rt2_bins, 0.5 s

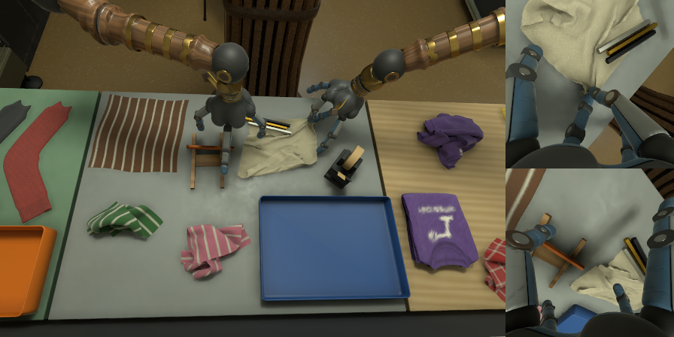R 467 -140 65, 1 0 -100, 11 99 0, 164, tips 0 -93 180, 141 0 162, 0 91 179, -141 0 162. L 391 145 29, 0 -42 -91, 8 -90 42, 0, tips 0 11 182, 116 0 177, -2 -4 181, -115 0 177. Base. Camera 890 -125 800, -37 7 -93, 1 100 7

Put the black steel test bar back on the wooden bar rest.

0 96 182 130 129 128 116 41 128 127 127 130 128 127 128 133 127 128 128 129 129 127 128 123 126 128 255 128 128 128 128 128 128 128 128 128 128 128 128 128 128 128
